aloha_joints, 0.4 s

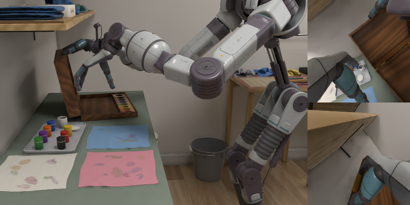R joints 62 9 -33 86 -35 -76 137, 966 -135 308, 94 13 -31, 13 -99 0, 63, tips 22 1 153, 21 114 155, 8 55 93. L joints 73 32 -51 98 32 -84 47, 809 112 188, 0 0 -100, -100 0 0, 119, tips 22 14 152, 30 -130 154, 6 -130 154. Torso joints 498. Base. Camera 712 1601 553, -10 -95 -29, -99 11 0
[1.271, 0.555, -0.889, 1.718, 0.556, -1.465, 0.825, 1.00, 0.022, 0.014, 0.152, 0.030, -0.130, 0.154, 0.006, -0.130, 0.154, 1.083, 0.165, -0.569, 1.501, -0.617, -1.321, 2.391, 0.53, 0.022, 0.001, 0.153, 0.021, 0.114, 0.155, 0.008, 0.055, 0.093, 0.498, 0.000, 0.000, 0.000]

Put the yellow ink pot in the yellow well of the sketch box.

[1.273, 0.559, -0.886, 1.711, 0.561, -1.459, 0.817, 1.00, 0.022, 0.014, 0.152, 0.030, -0.130, 0.154, 0.006, -0.130, 0.154, 1.004, 0.236, -0.595, 1.698, -0.598, -1.423, 2.363, 0.52, 0.021, 0.001, 0.153, 0.021, 0.114, 0.155, 0.008, 0.055, 0.093, 0.498, 0.000, 0.000, 0.000]
